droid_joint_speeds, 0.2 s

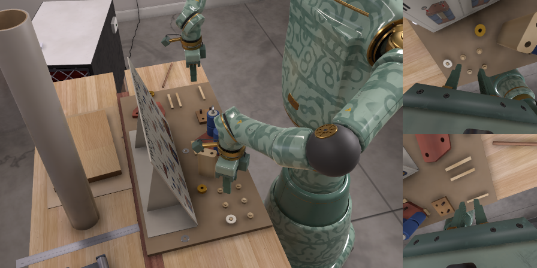R joints 89 69 -114 121 -128 80 -133, 349 -323 113, 0 0 -100, -25 -97 0, 20. L joints 89 34 -115 107 99 -77 59, 402 146 93, 1 0 -100, -64 -77 0, 39. Torso joints 442. Base. Camera 679 791 959, -21 -68 -70, -94 33 -3

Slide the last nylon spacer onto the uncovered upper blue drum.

[0.00, 0.00, 0.00, 0.00, 0.00, 0.00, 0.00, 0.82, -0.18, 0.35, 0.00, -0.26, -0.12, 0.17, -0.61, 0.65, 0.000, 0.000, 0.000, 0.00]
